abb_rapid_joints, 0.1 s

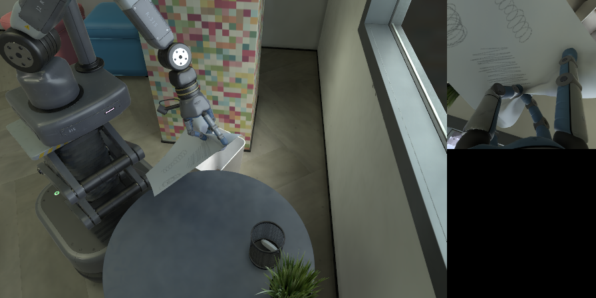R joints -38 37 113 -46 17 -6, 385 228 659, 37 3 -93, 4 100 5, 0, tips 0 -6 121, 83 0 119, 0 5 119, -83 0 119. Torso joints 19. Camera 857 -174 1247, -49 49 -72, 72 70 -2
MoveAbsJ [-38.3,36.7,113.1,-45.8,16.6,-6.1], vmax, fine, tool0;
g_MoveTo 0.0;
Set_thumb [0.0,-6.1,120.5];
Set_index [82.9,0.0,118.9];
Set_middle [0.0,5.3,118.9];
Set_ring [-83.2,0.0,118.7];
Set_torso [18.9];

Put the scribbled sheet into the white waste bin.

MoveAbsJ [-46.2,37.4,113.7,-55.3,16.9,19.2], vmax, fine, tool0;
Set_thumb [0.0,9.6,109.5];
Set_index [84.5,0.0,117.4];
Set_middle [0.0,-14.9,103.5];
Set_ring [-84.7,0.0,117.4];
